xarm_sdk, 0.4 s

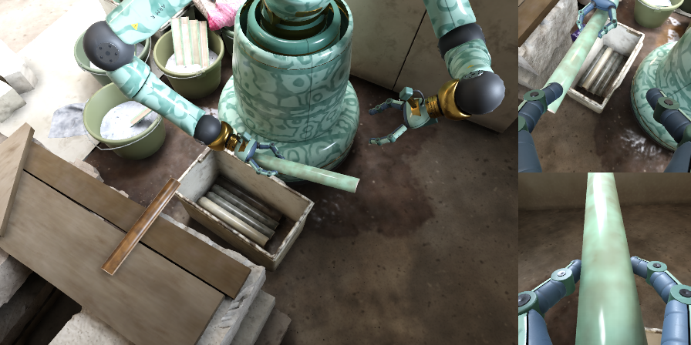R 370 -147 435, 63 76 -17, 77 -64 -1, 25, tips 0 -17 95, 0 19 96. L 412 23 569, -29 -73 -62, -93 38 -1, 54, tips 0 33 96, 0 -32 97. Camera 753 -265 1136, -47 9 -88, 25 97 -3
right.set_servo_cartesian([370.0, -146.9, 435.1, -175.4, -80.2, 45.6])
right.set_gripper_position(258)
right.move_thumb(0.0, -17.2, 95.4)
right.move_index(0.0, 19.0, 96.2)
left.set_servo_cartesian([411.7, 23.4, 568.6, -179.1, -51.8, -112.9])
left.set_gripper_position(549)
left.move_thumb(0.0, 32.6, 96.4)
left.move_index(0.0, -32.0, 97.1)

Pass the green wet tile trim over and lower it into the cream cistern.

right.set_servo_cartesian([351.6, -128.4, 460.1, -178.9, -82.8, 63.4])
right.set_gripper_position(107)
right.move_thumb(0.0, 12.0, 79.2)
right.move_index(0.0, -21.4, 64.7)
left.set_servo_cartesian([409.9, 6.4, 541.2, -180.0, -45.5, -113.9])
left.set_gripper_position(553)
left.move_thumb(0.0, 32.4, 96.2)
left.move_index(0.0, -32.3, 97.1)
